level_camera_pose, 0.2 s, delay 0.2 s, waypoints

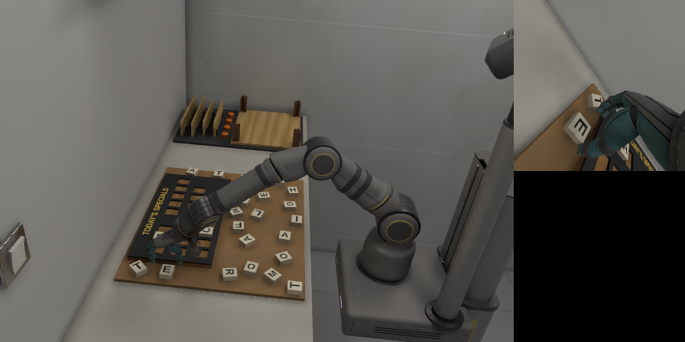R -190 880 962, 1 99 16, -100 0 7, 58, tips 13 4 105, 18 75 105, 4 75 105. Base. Camera 939, 3 52 86, 100 -6 0
R453720491501599516400500507058t500500500i500500500m500500500 B500500500

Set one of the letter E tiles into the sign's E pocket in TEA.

R453724489501599517400500507058t500499500
